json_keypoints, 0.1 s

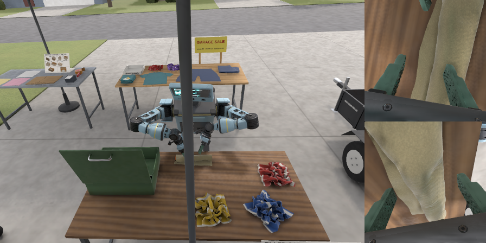R 408 -68 66, -1 40 -91, -100 -2 0, 88. L 421 39 95, 46 -40 -79, -86 1 -51, 55. Base. Camera 1729 17 1265, -83 -6 -56, -5 100 -5
{"right": {"points": [409.1, -116.7, 176.0, 462.2, -67.4, 66.1, 354.0, -69.1, 66.4]}, "left": {"points": [365.6, 87.3, 190.4, 388.3, 39.9, 76.1, 453.3, 39.0, 114.2]}, "base": [0.0, 0.0, 0.000]}

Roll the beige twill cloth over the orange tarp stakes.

{"right": {"points": [409.1, -116.7, 173.5, 459.2, -67.5, 63.6, 357.0, -69.1, 63.8]}, "left": {"points": [365.8, 87.0, 190.4, 388.5, 40.1, 76.0, 453.5, 39.1, 114.0]}}
